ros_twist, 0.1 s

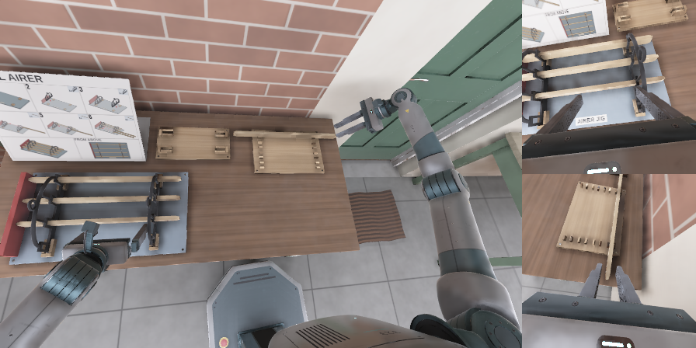R 753 -335 933, 4 55 -84, 100 -6 1, 34. L 427 490 961, 50 -3 -87, -7 -100 0, 128. Base. Camera 279 232 1755, 34 -22 -92, -14 -97 18

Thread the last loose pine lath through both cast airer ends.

right_twist: {linear: {x: 0.002, y: 0.053, z: -0.091}, angular: {x: 0.00, y: 0.00, z: 0.00}}
right_gripper: {position: 0.034}
left_twist: {linear: {x: 0.000, y: 0.000, z: 0.000}, angular: {x: 0.00, y: 0.00, z: 0.00}}
left_gripper: {position: 0.128}
cmd_vel: {linear: {x: 0.000, y: 0.000}, angular: {z: 0.00}}
